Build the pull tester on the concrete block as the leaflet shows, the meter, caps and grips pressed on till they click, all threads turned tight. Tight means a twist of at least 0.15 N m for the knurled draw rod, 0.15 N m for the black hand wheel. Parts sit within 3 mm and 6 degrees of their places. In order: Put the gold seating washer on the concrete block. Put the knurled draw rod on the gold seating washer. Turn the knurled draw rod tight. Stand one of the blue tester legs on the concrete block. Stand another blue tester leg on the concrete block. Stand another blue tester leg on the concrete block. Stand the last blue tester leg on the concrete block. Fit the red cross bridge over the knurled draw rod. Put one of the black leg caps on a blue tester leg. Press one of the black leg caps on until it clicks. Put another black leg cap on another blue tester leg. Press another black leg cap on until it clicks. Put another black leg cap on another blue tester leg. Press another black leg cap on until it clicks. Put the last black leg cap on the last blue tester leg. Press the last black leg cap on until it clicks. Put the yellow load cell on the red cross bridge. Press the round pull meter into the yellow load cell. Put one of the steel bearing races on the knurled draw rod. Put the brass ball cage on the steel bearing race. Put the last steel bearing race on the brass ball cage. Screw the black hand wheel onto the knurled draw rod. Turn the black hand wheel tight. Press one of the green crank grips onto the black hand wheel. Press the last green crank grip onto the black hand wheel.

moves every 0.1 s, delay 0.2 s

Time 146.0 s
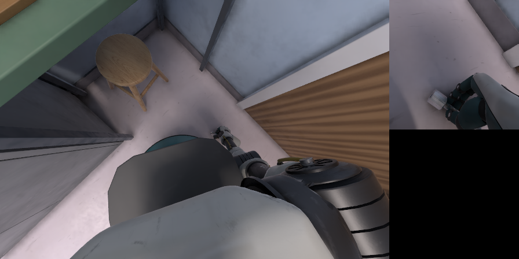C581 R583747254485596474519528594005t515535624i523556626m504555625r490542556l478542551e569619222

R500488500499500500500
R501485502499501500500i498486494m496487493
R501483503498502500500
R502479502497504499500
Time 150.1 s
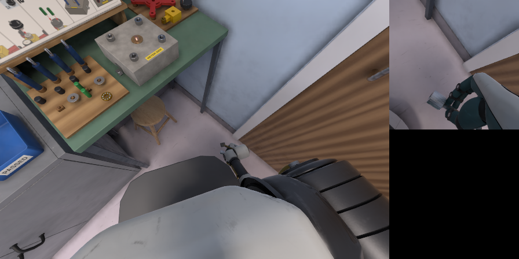C570 R574737292483592465534538586005t516535624i524555625m507555625r490543556l478542551e568628231

R499477500e498477502
R500476499m498485491e499477501
R500476499e500477501
R500476499e500477502
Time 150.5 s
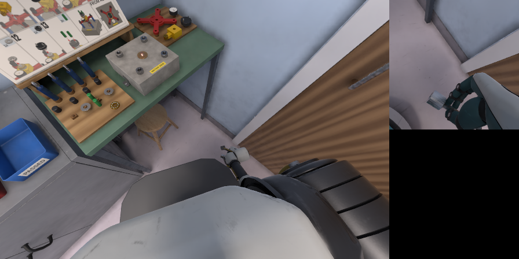C567 R572740297483592465534538586005t516535624i524555625m507555625r490543556l478542551e566630236

R500475500t503527489e500476501
R500475500e500476501
R500477499e499477502
R500476499e500477501
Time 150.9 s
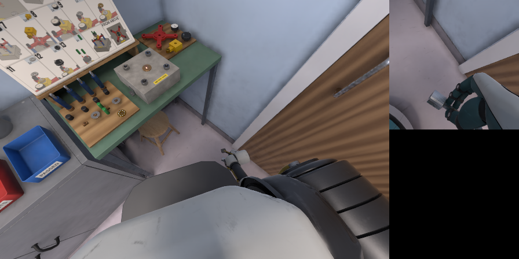C565 R571741301483592465534538586005t516535624i524555625m506555625r490543556l478542551e564631241

R500476499e500477502
R500475499e500476501
R499475499e500476502
R499475500e500476502
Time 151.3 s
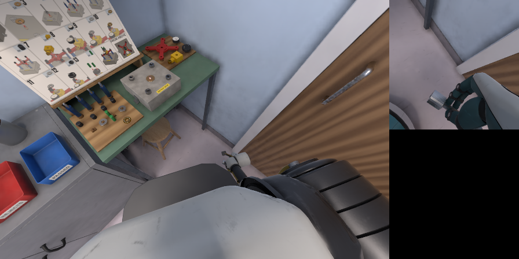C563 R570743305483592465534538586005t516535624i524555625m506555625r490543556l478542551e563632245

R500476498e500476502
R500475499e500476502
R500474499e500475502
R499474499499500500500e500475502
